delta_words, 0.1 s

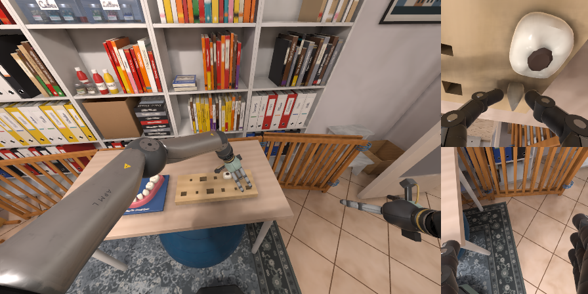R 504 480 255, 9 73 67, 100 -5 -8, 126, tips 0 -75 145, 23 74 147, 0 74 147, -23 74 147. L 99 646 519, 40 91 12, -30 1 95, 24, tips 0 21 145, 23 -102 129, 0 -20 147, -23 -102 129. Base. Camera 1442, 0 66 75, 100 0 0

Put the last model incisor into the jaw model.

R right 0 tipaway 0 L down 3 tipaway 0 close 10t500494500i500500500m500505500r500500500 B500500500
